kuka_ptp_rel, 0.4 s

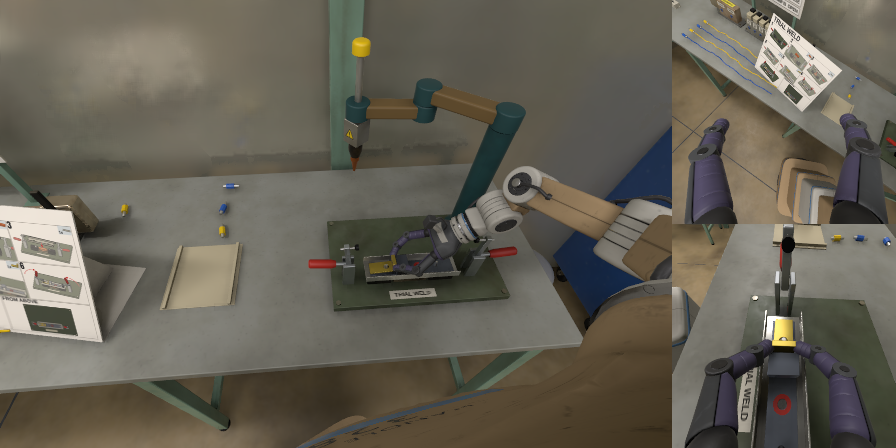R joints 19 52 -27 63 -62 19 96, 378 -353 940, 32 69 -65, 91 -41 1, 22, tips 0 -20 145, 0 19 145. L joints 45 121 -10 140 -62 13 -115, 325 444 1351, 68 1 -73, 20 -96 17, 126, tips 0 75 146, 0 -74 147. Torso joints 692. Base. Head -28 50. Camera 81 -36 1557, 57 -30 -77, -47 -88 0

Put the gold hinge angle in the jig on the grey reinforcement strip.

R: PTP_REL {A1 0.78, A2 -0.36, A3 -0.86, A4 -1.64, A5 -0.06, A6 0.51, A7 -0.96}
R: GRIP(7.1)
L: PTP_REL {A1 -0.09, A2 -0.01, A3 0.06, A4 -0.01, A5 0.01, A6 -0.02, A7 0.03}
